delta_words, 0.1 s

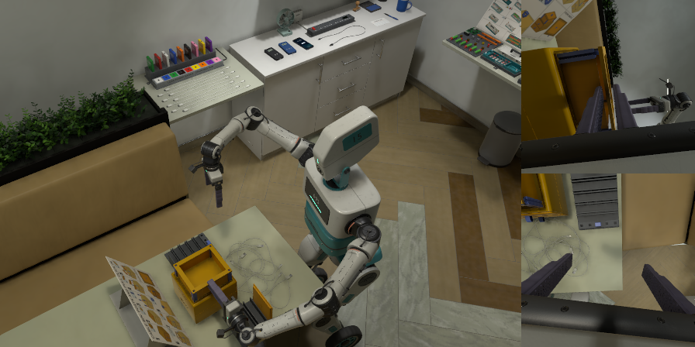R -174 1597 1402, 0 100 0, -39 0 92, 128. L -161 1679 1003, -58 0 81, 0 -100 0, 20. Base. Camera 1906, 1 72 69, 100 -2 0

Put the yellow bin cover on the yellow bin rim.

L right 5 near 6 tipaway 0
